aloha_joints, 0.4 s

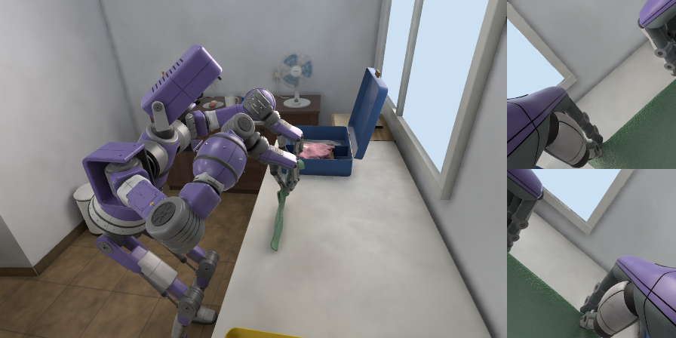R joints 122 41 -65 119 62 -94 61, 527 -91 226, 10 1 -99, 98 15 10, 0, tips 16 37 125, 22 50 126, 4 49 125, -13 48 122. L joints 124 38 -67 118 62 -97 65, 524 74 225, 10 1 -100, -99 13 -10, 0, tips 17 -39 124, 23 -53 127, 4 -40 121, -13 -47 122. Torso joints 340. Base. Camera 631 -801 690, -24 84 -49, 97 23 -7
[2.161, 0.661, -1.163, 2.064, 1.075, -1.686, 1.133, 0.00, 0.017, -0.039, 0.124, 0.023, -0.053, 0.127, 0.004, -0.040, 0.121, -0.013, -0.047, 0.122, 2.134, 0.722, -1.129, 2.075, 1.090, -1.647, 1.069, 0.00, 0.016, 0.037, 0.125, 0.022, 0.050, 0.126, 0.004, 0.049, 0.125, -0.013, 0.048, 0.122, 0.340, 0.000, 0.000, 0.000]

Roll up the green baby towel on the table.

[2.104, 0.635, -1.229, 1.926, 0.996, -1.567, 1.056, 0.00, 0.020, -0.074, 0.105, 0.018, -0.026, 0.113, 0.005, -0.039, 0.120, -0.013, -0.048, 0.122, 2.064, 0.686, -1.174, 1.934, 1.009, -1.542, 0.987, 0.00, 0.020, 0.074, 0.105, 0.019, 0.027, 0.113, 0.005, 0.039, 0.120, -0.013, 0.048, 0.122, 0.341, 0.000, 0.000, 0.000]
